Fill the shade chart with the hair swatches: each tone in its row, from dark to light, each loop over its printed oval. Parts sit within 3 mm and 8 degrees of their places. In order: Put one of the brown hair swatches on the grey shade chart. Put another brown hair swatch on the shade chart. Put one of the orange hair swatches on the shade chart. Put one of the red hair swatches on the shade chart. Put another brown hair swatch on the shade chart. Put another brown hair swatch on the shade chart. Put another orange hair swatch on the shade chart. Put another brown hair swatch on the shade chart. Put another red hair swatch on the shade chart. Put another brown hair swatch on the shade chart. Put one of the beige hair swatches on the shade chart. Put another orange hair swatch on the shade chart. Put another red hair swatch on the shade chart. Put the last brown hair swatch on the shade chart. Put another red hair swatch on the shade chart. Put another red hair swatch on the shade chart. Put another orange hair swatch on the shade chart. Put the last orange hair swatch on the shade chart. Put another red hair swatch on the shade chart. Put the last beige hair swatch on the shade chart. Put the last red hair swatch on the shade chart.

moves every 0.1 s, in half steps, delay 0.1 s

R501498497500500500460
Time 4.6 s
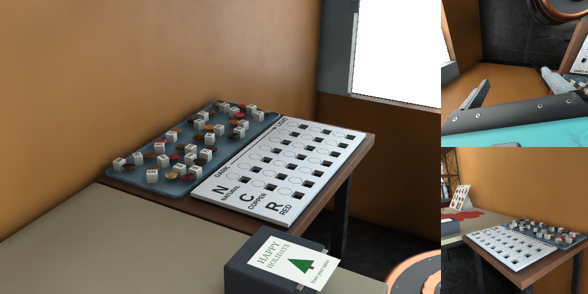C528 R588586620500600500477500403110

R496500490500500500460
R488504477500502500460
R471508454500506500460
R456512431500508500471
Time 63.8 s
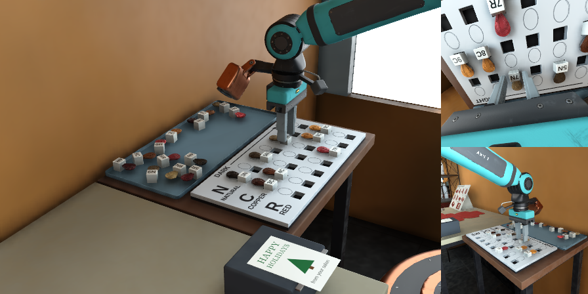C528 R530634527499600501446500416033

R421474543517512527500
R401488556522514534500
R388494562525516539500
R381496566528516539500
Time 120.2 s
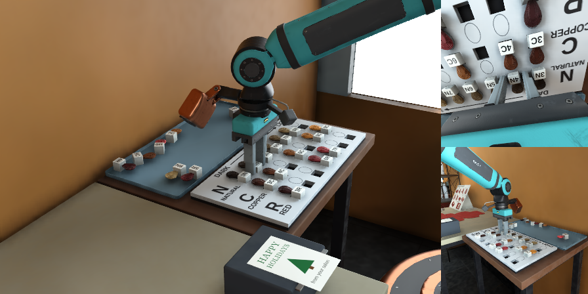C528 R512640496500600500446500416033

R488446508503508505500
R472442516505520511500
R442454532508536521500
R416472544514550529500
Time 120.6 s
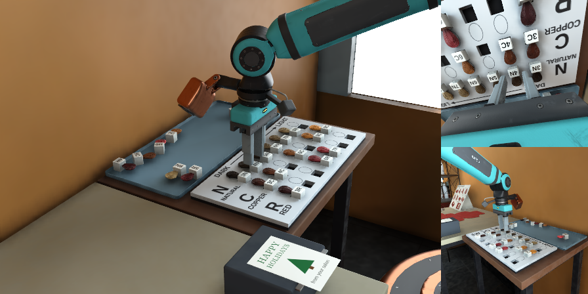C528 R509632497497600502441499419033

R395486555523562535500
R382492561528570537500
R376496565534576538500
R372496567537578536500
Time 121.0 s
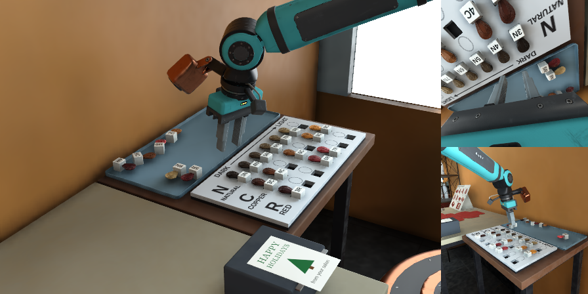C528 R493630506483597517418495443033

R372498567540578534500
R371498566543576530500
R378498561544570524500
R391500556541564519500
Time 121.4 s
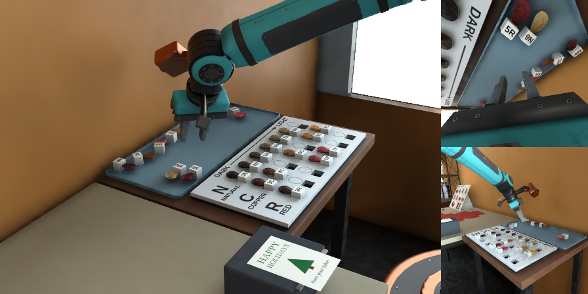C528 R473630517480587545403488480033

R416510544534550512500
R439518532524536508500
R467518519515522505500
R485510510
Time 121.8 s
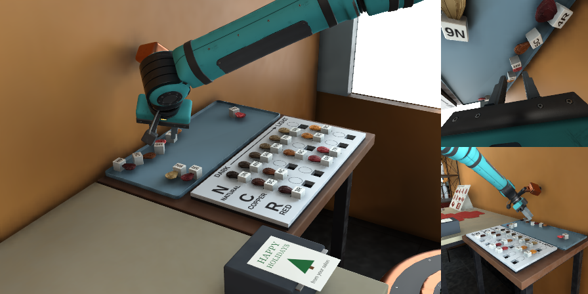C528 R460632523490577563401483504033

hold
R500498500503500501500
hold
hold
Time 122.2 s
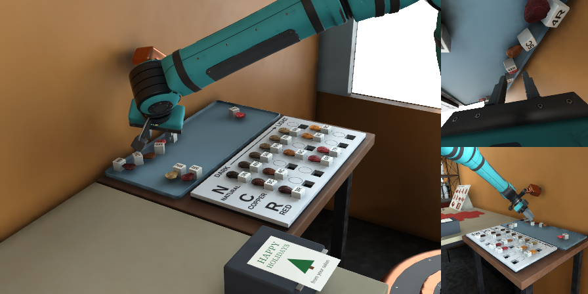C528 R458633524491575565402482507033

hold
R501514502500496500500
R503530501499494498500
R503536501
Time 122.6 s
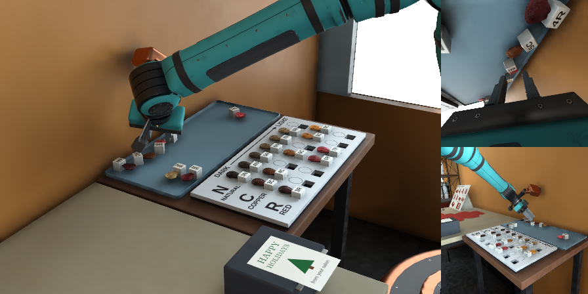C528 R458634524490575565402483505033

R503530501
R503518501
hold
hold
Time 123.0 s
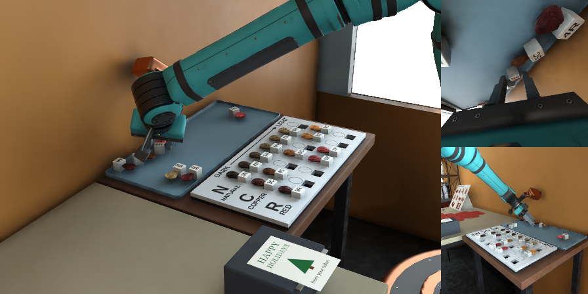C528 R458639524490575565401483504033

R500498500498500501481
hold
hold
R503498501
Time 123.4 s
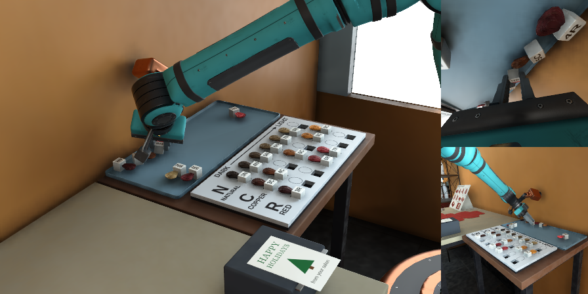C528 R458639524489576564402483504021

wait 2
R503498501501500502490
R502496499
R502480499
R504462500500498500500
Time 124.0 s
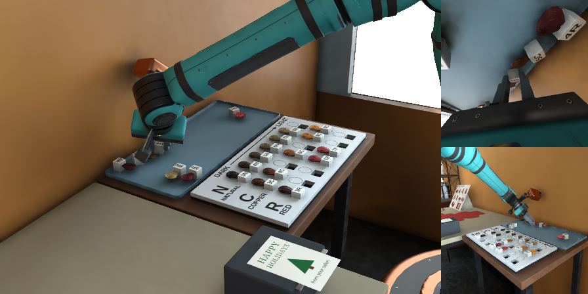C528 R458639524489576565402482504021

R517446501499494498500
R538440500501490497500
R567448497501482497500
R595460496501474497500
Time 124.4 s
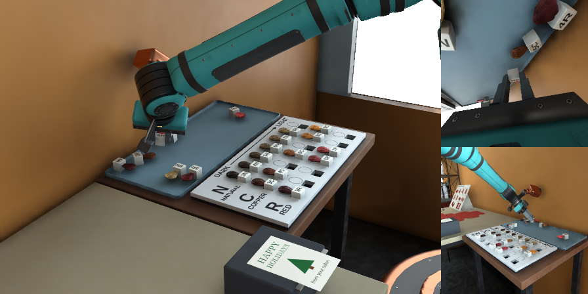C528 R461632524488576564401484500021

R618476496500468496500
R633486496501464494500
R642494495500460493500
R643498494502460492500
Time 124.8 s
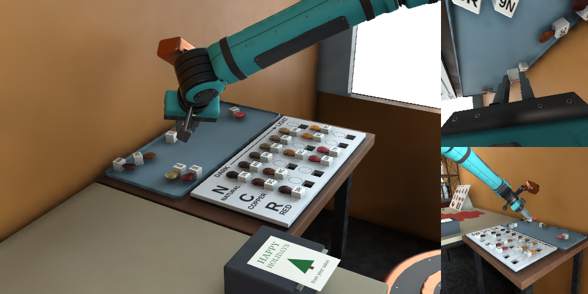C528 R479628523478576562402486483021

R646498495502460492500
R644500496503460493500
R645500493501460494500
R643498494501460494500
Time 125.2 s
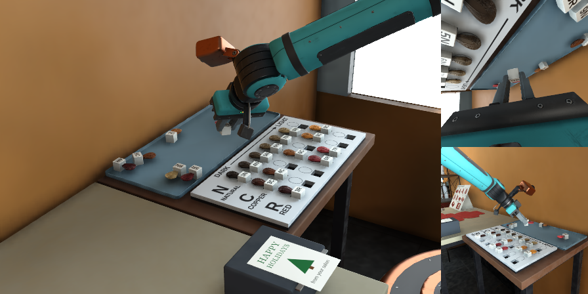C528 R502628523468576557408490462021

R645498493503460493500
R643498494504460495500
R645498493504460495500
R644498496504460495500
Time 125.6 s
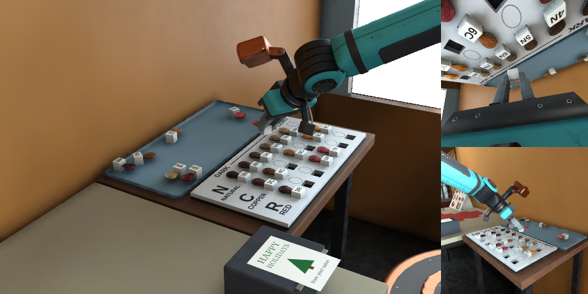C528 R524628522459576549419494442021

R643500494506460494500
R643504494506460494500
R633514493507462496500
R620524495505466497500
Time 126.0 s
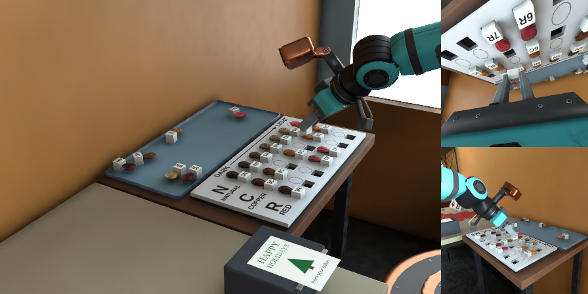C528 R547628521451577541433497426021

R589530495503474498500
R558526498502482496500
R531516499
hold
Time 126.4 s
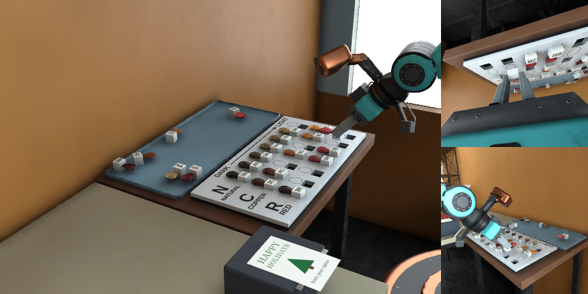C528 R561632520446577536444500417021

hold
hold
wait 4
R498500501
hold
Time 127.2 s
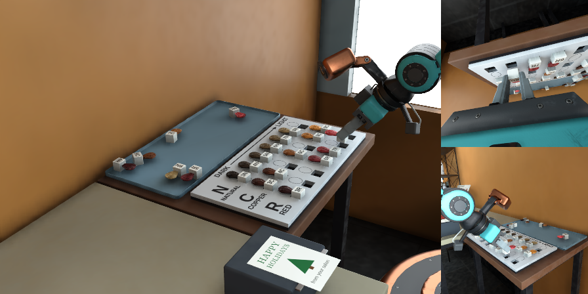C528 R562633520447577535445500416021

hold
hold
hold
R497500502 B499500500
R494500506 B496501500
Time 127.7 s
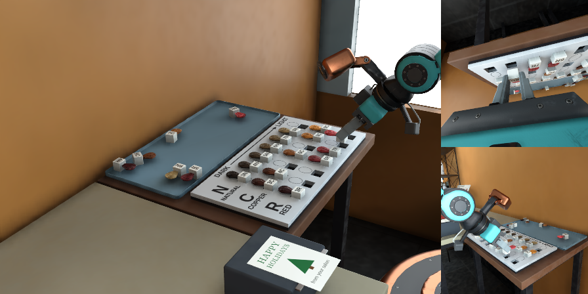C528 R562633520447577535445500416021

R488498510 B494502500
R484498512 B492503500
R476498515 B490504500
R473500517 B488505501
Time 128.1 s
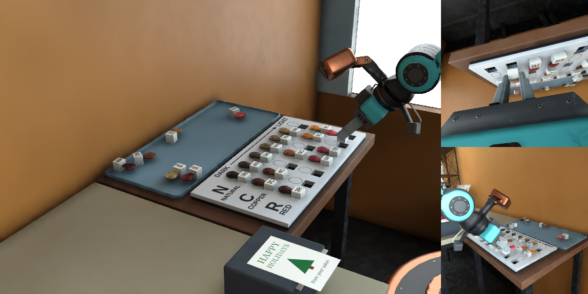C528 R562633520447577535445500416021

R470498519 B486505501
R468500520 B486505500
R467498523 B486505500
R466498522 B486505500
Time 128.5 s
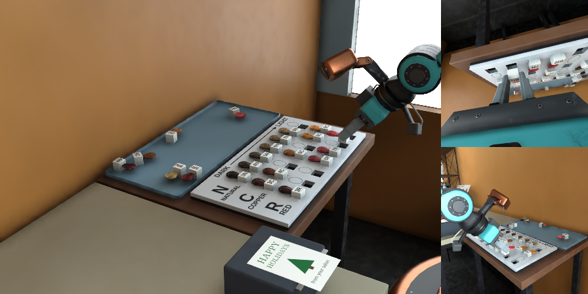C528 R563633520447577535445500416021

R468500520 B486505501
R471500518 B488504501
R473500517 B490503500
R477498517 B492503500
